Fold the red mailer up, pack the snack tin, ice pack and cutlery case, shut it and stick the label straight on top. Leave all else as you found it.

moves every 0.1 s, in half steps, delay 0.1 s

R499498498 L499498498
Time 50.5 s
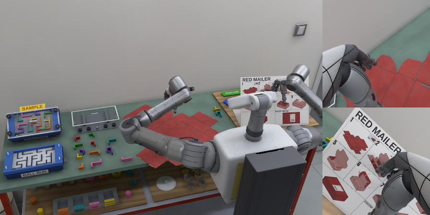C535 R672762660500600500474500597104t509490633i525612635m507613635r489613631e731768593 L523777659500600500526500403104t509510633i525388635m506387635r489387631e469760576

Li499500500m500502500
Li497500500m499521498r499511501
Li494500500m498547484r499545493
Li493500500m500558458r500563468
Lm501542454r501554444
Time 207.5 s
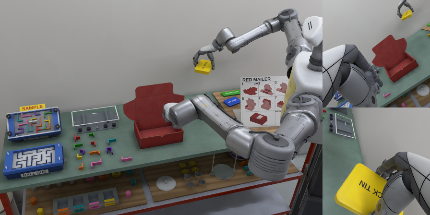C535 R568737703500600500408500538084t510495634i525596635m507596636r489597631e677664701 L517708522494597525522526406000t522453587i519448634m507453580r489457571e576652417

Rt496517501r499497500
Rt496517501
Rt496517502
Rt496517502r500497500
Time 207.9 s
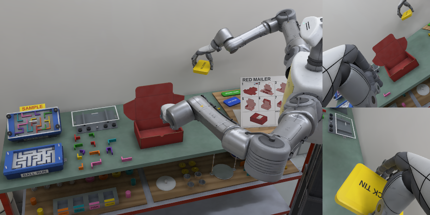C535 R566738703500600500408500538084t510495633i525596635m506596636r489597631e677665701 L514709522494597525522526406000t522453587i519448634m507453580r489457571e575653417

Rt496517502
R494502481t496518501
R476510438500502500500t496518501
R465516408500504500500t496517501
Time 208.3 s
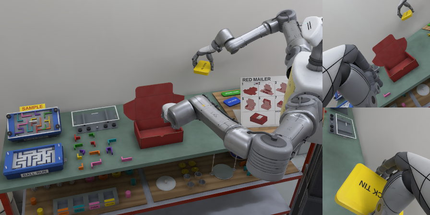C535 R566738700500600500408500539084t510495633i525596635m506596636r489597631e676666701 L515708522494597525522526406000t522453587i519448634m507453580r489457571e575653417

R464518398500506500500t496517501
R466516397t496517501
R466516397500504500500t496517502
R467518399500504500500t496517502e416574489
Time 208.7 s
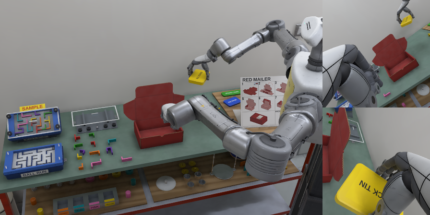C535 R557742678500600500409500542084t510495633i525596635m506596636r489597631e665680702 L515709522494597525522526406000t522453587i519448634m507453580r489457571e575653417

R465518400500504500500t496517502e412566484
R465518400500504500500t496518501
R465518400500504500500t496517501
R465518400500504500500t496517501
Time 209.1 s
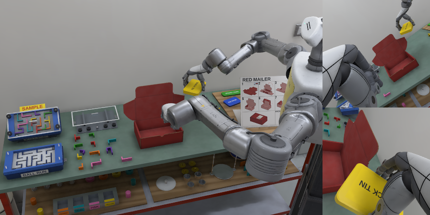C535 R549747656500600500411500546084t510495633i525596635m506596636r489597631e647695699 L515709522494597525522526406000t522453587i519448634m507453580r489457571e575653417

R465518402500504500500t496517501
R462522405498508501500t496517501e405550444
R453528411498514501500t495517501
R445538424500520500500t495517502
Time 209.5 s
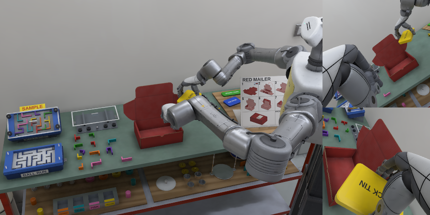C535 R540752635500600500414500551084t510495633i525595635m506596636r489597631e626708689 L515709522494597525522526406000t522453587i519448634m507453580r489457571e575653417

R437546448501528502500t495517502
R435552469501534502500t495517501
R436552489500536500500t495518501r501497500
R440550503501538502500t495518501e451522437
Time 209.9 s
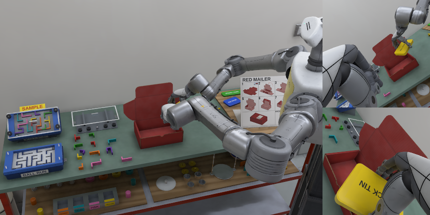C535 R525763624501600500427501569084t510495633i525595635m506596636r489597631e609719672 L515709521494597525522526406000t522453587i519448634m507453580r489457571e575653417

R443550512501538502500t495517501
R442550517501536502500t495517501
R442550517501536502500t495517501
R443550519501538502500t495517501
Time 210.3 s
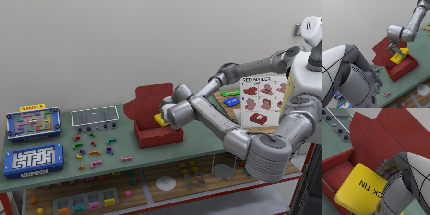C535 R512774626501600500449500586084t510495633i525595635m506596636r489597631e599724658 L515709522494597525522526406000t522453587i519448634m507453580r489457571e575652417

R441550519501538502500t495517501r500497500
R453540516501532502500t495517501
R480518510t495517501
Rt495517502
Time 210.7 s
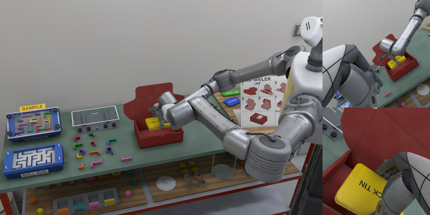C535 R500784628501600500472500596084t510495633i525595635m506596636r489597631e589726642 L515709521494597525522526406000t522453587i519448634m507453580r489457571e575652417

R507498508t495517502
Rt495518501
Rt495518501
Rt495518501
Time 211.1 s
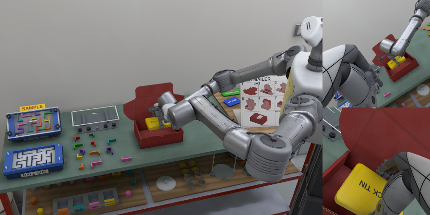C535 R501784629500600500472500596084t510495633i525595635m506596636r489597631e589726641 L515709522494597525522526406000t522453587i519448634m507453580r489457571e575652417

R501498502t495517501
Rt495517501
Rt495517501
Rt495517501
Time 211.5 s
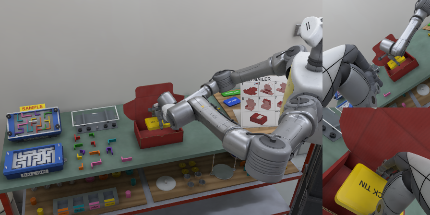C535 R500784629500600500472500596084t510495633i525595635m506596636r489597631e589726641 L515709521494597525522526406000t522453587i519448634m507453580r489457571e575652417

Rt495517501
R504502505500502500500t495517501
R502530520t495517501e498502494
R500562537500504500500t495517501e501508489
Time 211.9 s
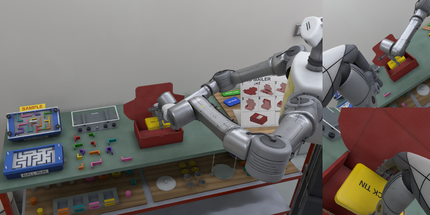C535 R500785630500600500473500596084t510495633i525595635m506596636r489597631e589726641 L515709521494597525522526406000t522453587i519448634m507453580r489457571e575652417

R501578533t495517501
R502576514t495517501
R503568503t495517501m501494499
R504560501t495517501
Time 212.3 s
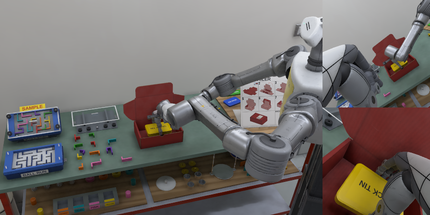C535 R500802635501600500474500597084t510495633i525595635m507596636r489597631e590729637 L515709522494597525522526406000t522453587i519448634m507453580r489457571e575653417

R504546499t495517502
R502530499t495517502
R503516503t495518502
Rt496514502i500492501m500496500
